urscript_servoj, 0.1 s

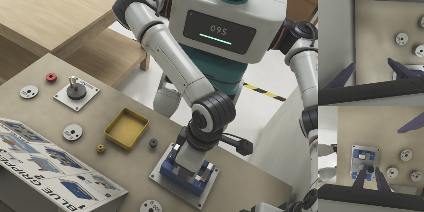R joints 115 -6 -117 57 -52 82 155, 520 42 97, 0 0 -100, 98 -19 0, 33. L joints 85 15 -46 42 53 -113 17, 626 241 99, 0 0 -100, 0 -100 0, 128. Torso joints 239. Camera 811 6 702, -60 -13 -79, -34 93 10
servoj([2.0136, -0.1048, -2.0410, 0.9911, -0.9132, 1.4241, 2.7011]) # right
rq_move(190) # right
servoj([1.4857, 0.2661, -0.8052, 0.7354, 0.9237, -1.9741, 0.2999]) # left
rq_move(0) # left
set_torso([0.239])

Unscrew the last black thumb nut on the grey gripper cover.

servoj([2.0128, -0.1045, -2.0404, 0.9908, -0.9134, 1.4243, 2.6990]) # right
rq_move(255) # right
servoj([1.4858, 0.2659, -0.8054, 0.7344, 0.9236, -1.9737, 0.2995]) # left
